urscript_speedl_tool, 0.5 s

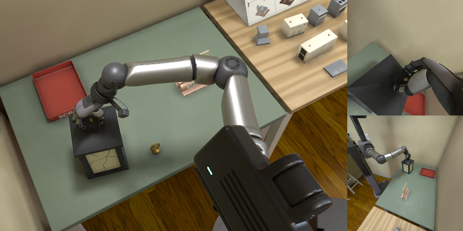R -246 962 549, 0 100 0, -96 0 -27, 34, tips 13 16 104, 17 62 105, 3 63 105, -11 63 102. Base. Camera 2002, -1 86 51, 100 1 0

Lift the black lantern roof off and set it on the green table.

speedl(in_tool([0.001, -0.002, -0.138, 0.00, 0.00, 0.00]), a=5)
rq_move(194)
set_thumb([0.000, 0.000, 0.000])
set_index([0.000, 0.000, 0.000])
set_middle([0.000, 0.000, 0.000])
set_ring([0.000, 0.000, 0.000])
set_base([0.000, 0.000, 0.000])
